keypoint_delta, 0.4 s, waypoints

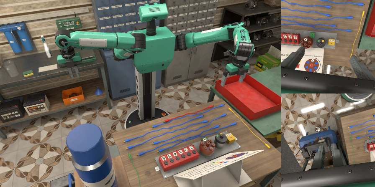R -374 567 828, 1 100 0, 96 -1 27, 17. L 506 667 859, 0 100 0, 96 0 27, 110. Base. Camera 1128, -2 65 76, 100 3 0

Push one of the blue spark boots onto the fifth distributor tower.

R500500501499499499499499499 L500499501499501499499501499 B557427536
